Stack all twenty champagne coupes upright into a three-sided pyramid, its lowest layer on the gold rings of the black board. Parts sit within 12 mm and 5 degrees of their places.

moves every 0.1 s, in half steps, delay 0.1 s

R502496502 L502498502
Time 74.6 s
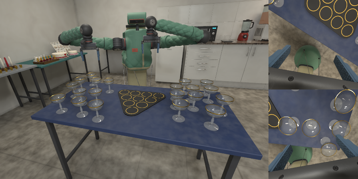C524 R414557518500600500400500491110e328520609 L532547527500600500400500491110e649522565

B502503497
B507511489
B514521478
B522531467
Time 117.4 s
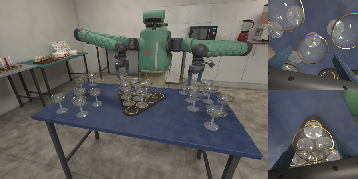C524 R477588506500600500562500579091e379509583 L602590465500600500419500441102e712541526

R502526501 L499524502
R501538502 L499536502
R501538502 L498536501
R499532502e504516486 L499530502
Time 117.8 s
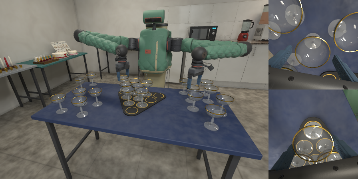C524 R477594506500600501562500579091e379512581 L601596465500600500419500441102e712543526

R499522502e505510488 L499520502
R499510502 L499510502
R499504502500500500511 L499504502498500501485
hold
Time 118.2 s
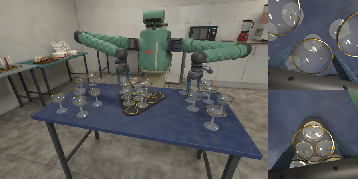C524 R477598506500600500562500579091e380514581 L601600465500600500419500441102e712545526

L501498502500500500500
L499498502
R501496502
R501486502 L499488502500500500495
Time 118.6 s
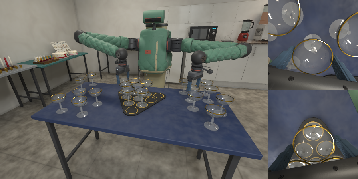C524 R477598506500600501562500579102e380514580 L601601465500600500419500441091e712545526

R499474502 L497476503
R496460501 L478462504
R491452496 L456456505e466484460
R473454479498502499500 L426458505500494500500
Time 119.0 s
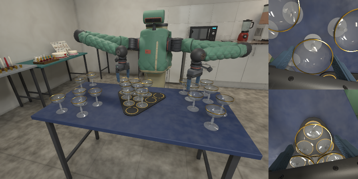C524 R477593506500600501562500579102e379512581 L599596465500600500419500441091e711544525

R455464461498506499500 L408466506500488500500
R438478445500508500500e500498500 L396474507500482500500
R429486433500508500500e503500495 L394480508500476500500
R423492429500510500500 L396484507500470500500
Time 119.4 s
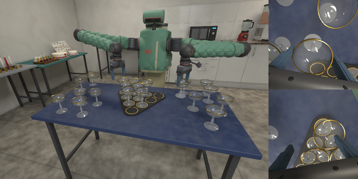C524 R467587496500600500565500576102e378510584 L579590466500600500425500433091e699541513

R424498430500512500500 L396488507500468500500
R423500429500512500500 L392488508498468501500e404496436
R421504429498512501500 L390490509498466501500e401496439
R421506429499514502500 L392492508500466500500e396496443
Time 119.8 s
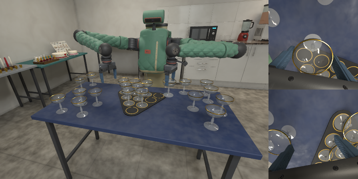C524 R451587481501600501571499571102e378512583 L558588467500600500443500418091e682540500

R424508432499512502500 L396494509501468502500e400502450
R435508440498512501500 L409494508499470502500e411504459
R445506447498510501500 L421496506498472501500e422500466
R463504465498508501500 L445496505500478500500e439502476
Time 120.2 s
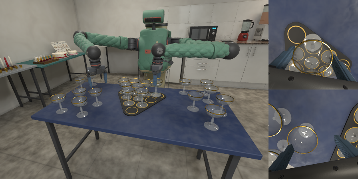C524 R436589467501600500577499564102e380514580 L537588468500600500463500407090e663539490

R477500478498506501500 L466496504500484500500
R489496491 L486494502
hold
R502498501501500502500
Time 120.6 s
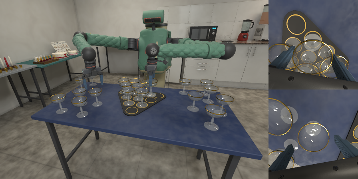C524 R431590462501600500579500561102e381516578 L530588469500600500472500404090e655538487

hold
hold
hold
hold
R505496503 L505496503
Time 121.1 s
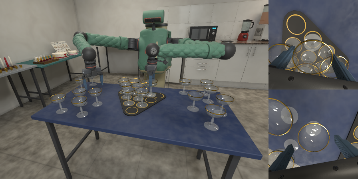C524 R431590462500600500579500561102e381516578 L530588469500600500472500404090e655538487

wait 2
R502496501
R502496501
hold
R501504502 L504504501
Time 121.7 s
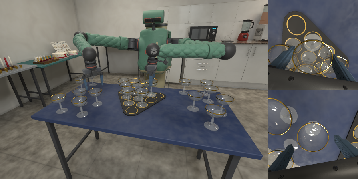C524 R431590462500600500579500561102e381516578 L530588469500600500472500404090e655538487

R501516502 L506518500
R501530502 L506532498
R502538501e507520481 L502540499
R502536501e508516483 L501538502
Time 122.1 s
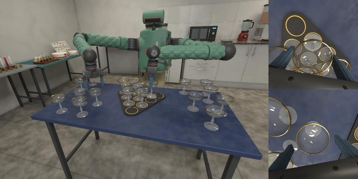C524 R431593462500600500579500561102e381517577 L531592468500600500472500404090e656540487

R502524499 L501526504
R501514502 L502516501
R501504502
R501502502500500500485 L502504501501500502510
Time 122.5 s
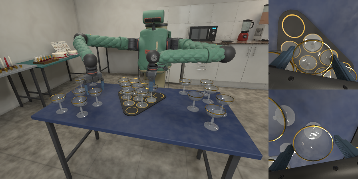C524 R431600462500600500579500561102e381519576 L531598468500600500472500404090e656543487

L502504501500500500507
R502500501
hold
R502494501 L501492502
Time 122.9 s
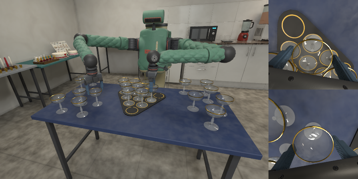C524 R431600462500600500579500561090e381519576 L531599468500600500472500404097e656544487

R502486501 L501480502
R507472496498500501496 L502466501
R515458487 L507450502
R531454470500502500500 L522446510500500500505
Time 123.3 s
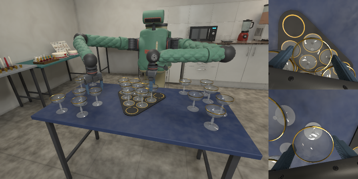C524 R431598462500600500579500561090e381519576 L531596468500600500472500404097e656543487

R549456454500508500500 L545452520
R567464443500514500500 L571464529
R575470441500520500500e565490421 L588474539e575492537
R579474444500526500500 L596484543
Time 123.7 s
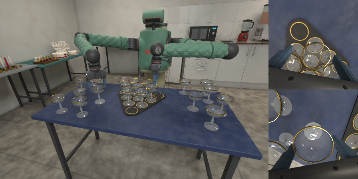C524 R440591453500600500582500557090e388516568 L539587472500600500472500404102e664539490

R584476451498532501500 L598492544
R584484459498534501500 L598500544
R587486462500534500500 L598502544
R589488470500532500500 L596504545
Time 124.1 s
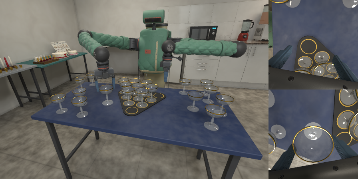C524 R457587442500600500593500538090e400512555 L559585480500600500472500404102e683538501

R593490475500532500500e571496442 L596506545e585506565
R593492483500532500500 L594508545e581504570
R593492490498532501500 L592508544500498500500e580508575
R584500496498530501500 L587510541
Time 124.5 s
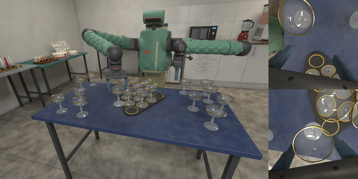C524 R477585436500600500599500515090e413510545 L580587489500600500472500404102e703539516

R575502499499530498500 L580508537
R553508503499524498500 L560508528
R532506503500518500500 L539504518
R513506502500512500500 L520502511
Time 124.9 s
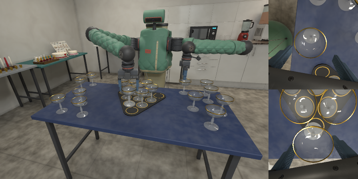C524 R492586436500600500600500494090e421508539 L596589497499600500473499404102e717541532

R505502503
hold
L499496502
hold
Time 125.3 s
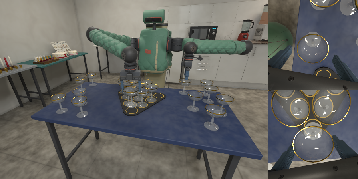C524 R495588436500600500599500489090e422508538 L599590498500600500473500404102e719541535

hold
hold
R495496504 L494496502
hold
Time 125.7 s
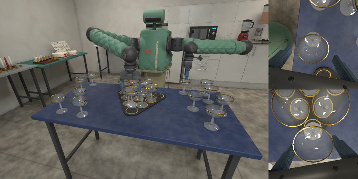C524 R495587436500600500599500489090e422508538 L599590498500600500473500404102e719541535

hold
R499496502
hold
R499498502 L499498502
R498510501 L499508502
R498524501 L499522502
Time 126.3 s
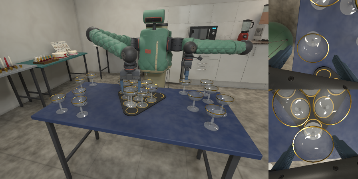C524 R494588436500600500599500489090e422508538 L599590498500600500473500404102e719541534

R498536501 L499534502500502500500
R498538501 L499538502
R499532502 L499532502
R499522504 L499522504
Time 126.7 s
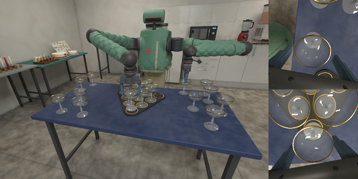C524 R494595435500600500599500489090e422512537 L599597498500600500472500404102e719543534

R501508504 L499510502
R499502502500500500512 L499504502500500500485
hold
R499498502
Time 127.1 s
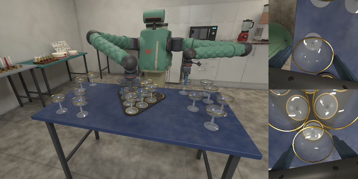C524 R494598435500600500599500489090e422514537 L598600498500600500472500404102e719544534

L499498502
R499496502
R499486502 L501494502500500500495
R499474502 L499486502
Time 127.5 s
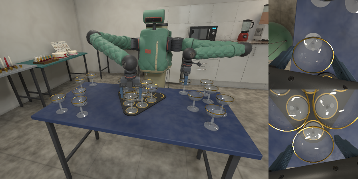C524 R494598435500600500599500489102e422514537 L599600498500600500472500404091e719544534

R494456502 L494476502
R486444502 L485468500
R461444501500494500500 L469466494500496500500e472488462
R433456499500488500500e484492515 L454468491500492500500
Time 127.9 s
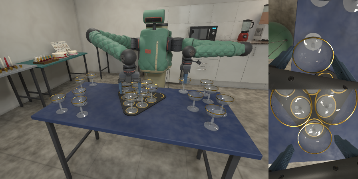C524 R492589435500600500599500490102e421511538 L597596497500600500472500404091e718544533

R405470494500480500500 L438472489499490498500
R394480495500472500500 L429476485498488499500
R388492495500466500500 L425480484498484501500
R388496495500464500500 L423482485501482502500
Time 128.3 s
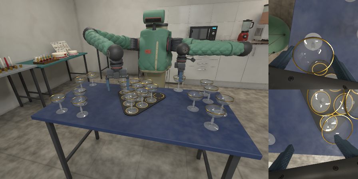C524 R473584434500600500600500506102e414509544 L584591494500600500480500402091e708541521

R388500495500462500500 L423484485500480500500
R391502496500462500500 L425488486500480500500
R389506497498460501500 L423488485498480501500
R387508497498460501500e480526510 L423490485498480501500e424492445
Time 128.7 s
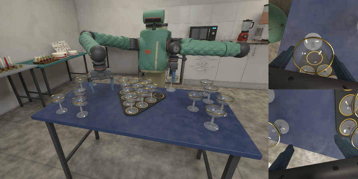C524 R450585432500600500594500533102e405514550 L568589491500600500494500400091e694541509

R386510495500460500500 L425490484500480500500e422492448
R390510494500462500500 L430490487500482500500e428494454
R399512496500464500500 L440492488500482500500
R412510496498468501500 L454494491498484501500
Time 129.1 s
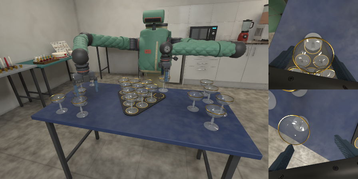C524 R427588431500600500581500558102e399517554 L553588487500600500508500400091e680539499

R439506499498474501500 L470494496498488501500
R461502501501480502500 L481496499500490500500
R482498501501490502500 L492496500
hold
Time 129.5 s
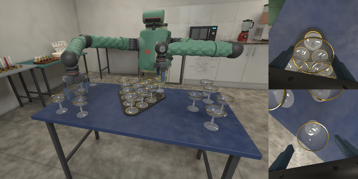C524 R415590430500600500570500571102e397521556 L547588486501600500517500401091e673538494

hold
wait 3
R502496501 L502498501
hold
hold
